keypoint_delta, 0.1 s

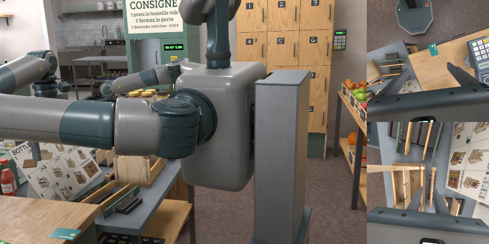R -344 550 1609, 1 100 0, -94 1 35, 34. L -408 364 1041, 0 100 0, -42 0 -91, 128. Base. Camera 724, -1 28 96, 100 5 0

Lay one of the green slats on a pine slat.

R448520455498500501499498504 L500500500499501499499500499 B500500500
